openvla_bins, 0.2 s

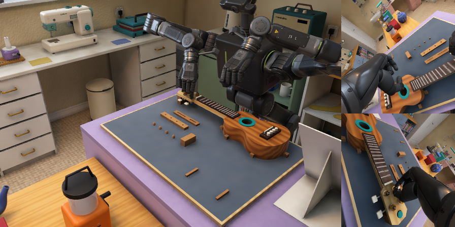R 90 -80 1313, 0 86 51, -19 50 -85, 1, tips 15 34 124, 16 57 125, 7 43 71, -10 40 63, -21 39 57. L 219 -98 1112, 0 86 51, 77 -33 55, 10, tips 17 -29 106, 17 -65 108, 6 -43 74, -10 -40 66, -21 -39 59. Base. Camera 686, -1 -86 -51

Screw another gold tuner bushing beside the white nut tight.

128 128 128 128 141 136 0 128 128 128 128 127 128 128 128 127 128 128 127 128 128 127 128 128 128 128 128 128 27 128 128 128 128 128 128 128 128 128 128 128 128 128 128 128 128 128 128
